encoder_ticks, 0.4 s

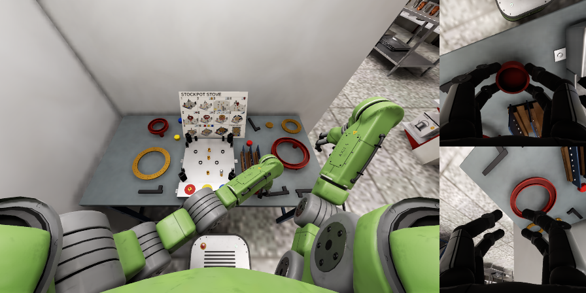R joints 34 -16 83 62 119 149 29, 458 -449 308, 23 -15 -96, 56 83 0, 30, tips 18 -23 146, 18 23 147, -18 23 147, -18 -23 147. L joints -53 10 58 14 30 -98 -27, 378 -199 50, -1 0 -100, 34 94 0, 36, tips 19 25 146, 18 -26 146, -18 -26 146, -18 26 146. Torso joints 814. Base. Head 0 55. Camera 105 -3 830, 57 0 -82, 0 -100 0
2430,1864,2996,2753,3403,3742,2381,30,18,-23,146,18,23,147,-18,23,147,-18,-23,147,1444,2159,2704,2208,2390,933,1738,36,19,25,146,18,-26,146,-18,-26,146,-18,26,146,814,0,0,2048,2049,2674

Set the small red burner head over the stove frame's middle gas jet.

2430,1863,3002,2751,3400,3745,2378,30,18,-23,147,18,23,147,-18,23,147,-18,-23,147,1446,2139,2739,2228,2410,888,1757,20,19,10,141,18,-4,138,-18,-4,138,-18,5,138,812,0,0,2048,2049,2674
